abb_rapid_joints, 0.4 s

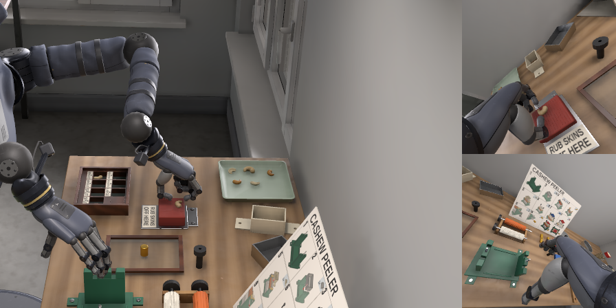R joints 63 70 -27 107 73 -96 25, 503 -404 214, 0 0 -100, 100 0 0, 96, tips 15 -12 123, 21 106 124, 4 106 125, -13 107 122, -28 104 102. L joints 101 27 -106 106 59 -80 99, 562 79 44, 0 0 -100, -97 -25 0, 15, tips 17 -26 106, 17 -68 107, 6 -44 74, -10 -41 66, -22 -39 59. Torso joints 554. Base. Camera 988 -1451 1121, -17 85 -51, 97 23 6
T_ROB_R: MoveAbsJ [63.0,70.3,-26.6,107.4,73.2,-96.0,25.2], vmax, fine, tool0;
T_ROB_R: g_MoveTo 96.0;
T_ROB_R: Set_thumb [15.0,-12.0,123.1];
T_ROB_R: Set_index [21.1,105.6,124.2];
T_ROB_R: Set_middle [4.0,106.3,125.3];
T_ROB_R: Set_ring [-12.5,106.7,121.6];
T_ROB_R: Set_little [-28.1,104.4,102.2];
T_ROB_L: MoveAbsJ [100.8,27.1,-105.6,105.9,59.0,-80.5,98.8], vmax, fine, tool0;
T_ROB_L: g_MoveTo 14.8;
T_ROB_L: Set_thumb [16.8,-26.0,106.2];
T_ROB_L: Set_index [17.4,-67.8,107.3];
T_ROB_L: Set_middle [6.4,-43.8,74.1];
T_ROB_L: Set_ring [-10.0,-40.7,65.8];
T_ROB_L: Set_little [-21.7,-39.0,59.4];
Set_torso [554.3];
Set_base [0.0,0.0,0.0];

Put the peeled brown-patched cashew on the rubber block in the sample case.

T_ROB_L: MoveAbsJ [99.0,26.8,-106.4,105.7,56.9,-79.8,99.9], vmax, fine, tool0;
T_ROB_L: Set_thumb [16.7,-26.1,106.2];
T_ROB_L: Set_index [17.4,-67.7,107.3];
T_ROB_L: Set_middle [6.4,-44.0,74.2];
T_ROB_L: Set_little [-21.4,-39.0,59.5];
